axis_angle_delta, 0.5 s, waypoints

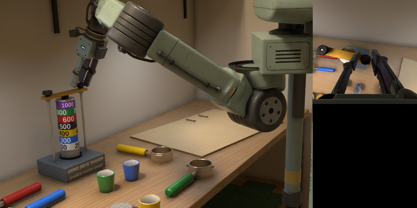R 734 -241 282, 43 -17 -89, -37 -93 0, 37. Base. Camera 352 1058 509, 11 -97 -23, -99 -10 -5

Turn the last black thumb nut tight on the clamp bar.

position: 0.0 -0.1 0.1; rotation: -0.01 -0.01 1.00 33.8; gripper: 1.7
base: 0.0 0.0 0.0
